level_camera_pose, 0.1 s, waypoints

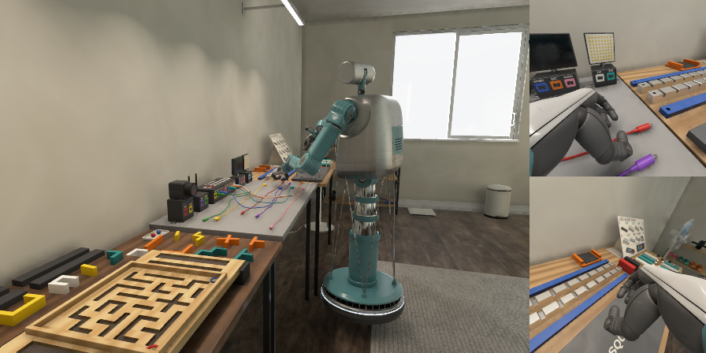R 271 248 2404, -42 91 -2, -6 0 100, 9, tips 18 30 106, 18 64 108, 6 43 74. L 101 407 2148, 18 78 60, 96 0 -29, 13, tips 17 -27 107, 18 -67 108, 6 -43 74. Base. Camera 436, 0 18 98, 100 0 0
R568562851458591498494500600009t500500500i500500500m500500500 L525602787518578560596500471013t500500500i500500500m500500500 B500500500

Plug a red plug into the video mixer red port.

R568562851457590498494500600009i500501500m500500499 L528608796519577560596499471014t500501500
